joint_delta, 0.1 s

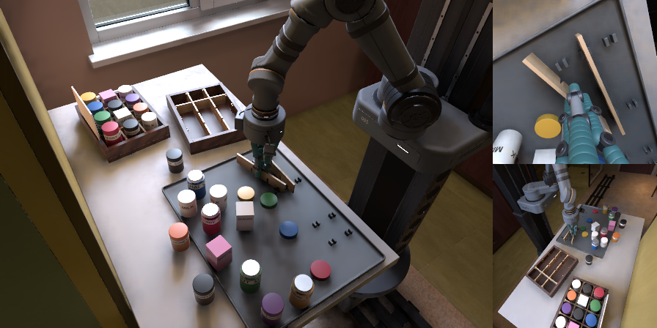R joints -36 76 32 122 -7 30 27, 430 -106 30, 0 0 -100, -96 -27 0, 11. Torso joints 716. Camera 853 464 779, -38 -58 -72, -84 53 2

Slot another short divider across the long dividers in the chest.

R508491464499489543490489
